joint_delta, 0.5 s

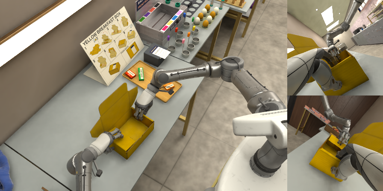R joints 53 53 -59 96 114 -49 -57, 609 -122 851, 0 27 -96, 0 96 27, 4, tips 18 44 131, 25 64 135, 7 65 136, -11 46 60. L joints 34 44 -36 98 114 -51 -61, 595 79 867, 3 -58 -81, -9 81 -58, 55, tips 13 -15 134, 26 -87 135, 7 -87 135, -11 -43 72. Torso joints 721. Base. Camera 108 433 1969, 41 -47 -78, -75 -66 0

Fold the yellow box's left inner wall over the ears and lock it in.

R499493493491498496502496t499510496i498491497m500492496r500500501 L617535339568285516746501t500501500i499500500m500501501r499500500 B500500500
